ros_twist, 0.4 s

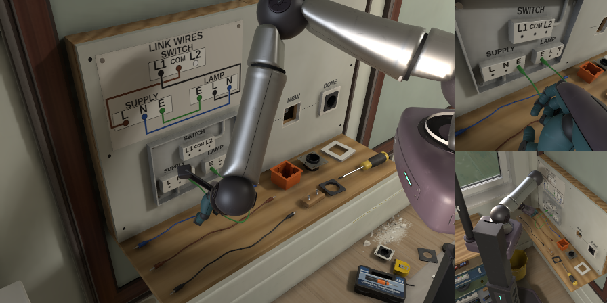R 543 -37 117, 46 -5 -88, -12 -99 -1, 8, tips 18 30 106, 18 64 108, 6 43 74, -10 40 66, -22 39 60. Base. Camera 381 666 802, 11 -81 -57, -99 -14 0

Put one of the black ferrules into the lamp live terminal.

twist: {linear: {x: 0.005, y: 0.068, z: -0.036}, angular: {x: 0.00, y: -0.03, z: 0.72}}
gripper: {position: 0.008}
thumb: {thumb_x: 0.000, thumb_y: 0.000, thumb_z: 0.000}
index: {index_x: 0.000, index_y: 0.000, index_z: 0.000}
middle: {middle_x: 0.000, middle_y: 0.000, middle_z: 0.000}
ring: {ring_x: 0.000, ring_y: 0.000, ring_z: 0.000}
little: {little_x: 0.000, little_y: 0.000, little_z: 0.000}
cmd_vel: {linear: {x: 0.000, y: 0.000}, angular: {z: 0.000}}
